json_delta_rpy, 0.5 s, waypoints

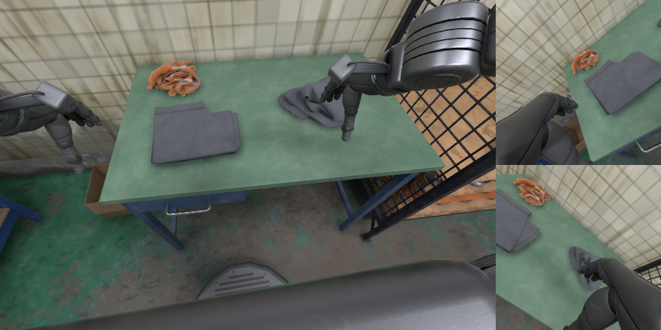R 379 -248 1095, 0 0 -100, 100 0 0, 96, tips 15 -12 123, 21 106 124, 4 106 125, -13 107 122, -28 104 102. L 379 261 1093, 0 0 -100, -100 0 0, 96, tips 15 12 123, 21 -106 124, 4 -106 125, -13 -107 122, -28 -104 102. Base. Head -9 56. Camera 66 -10 1424, 54 -8 -84, -15 -99 0

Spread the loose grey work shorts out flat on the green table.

{"right": {"position": {"x": 0.5, "y": -1.3, "z": -0.5}}, "left": {"position": {"x": 0.5, "y": -1.3, "z": 0.5}, "rotation": {"roll": 0.1, "pitch": 0.0, "yaw": 0.0}}, "base": {"forward": 72.4, "left": -109.3, "turn_left": -1.2}}
